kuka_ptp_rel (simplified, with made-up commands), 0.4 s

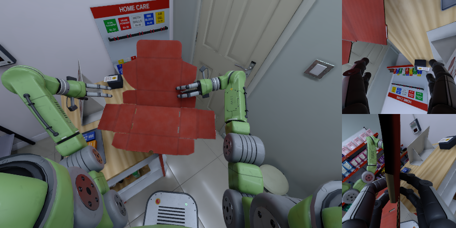R joints 5 10 81 16 132 -135 99, 544 2 1197, -14 97 -22, 83 0 -55, 0, tips 19 -6 145, 18 6 146, -18 6 146, -18 -6 146. L joints 42 -6 87 54 89 -138 -57, 531 417 1168, 62 -19 -76, 2 97 -23, 126, tips 18 74 147, 18 -74 147, -18 -74 147, -18 74 147. Torso joints 738. Base. Head 5 52. Camera 109 8 1578, 62 5 -79, 8 -100 0

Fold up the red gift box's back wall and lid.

R: PTP_REL {A1 0.38, A2 0.29, A3 -0.24, A4 -0.32, A5 0.54, A6 -0.52, A7 0.11}
L: PTP_REL {A1 -0.46, A2 0.00, A3 0.12, A4 -0.05, A5 -0.25, A6 0.01, A7 0.38}
SET_base({forward 11.0, left -32.7, turn_left 3.99})
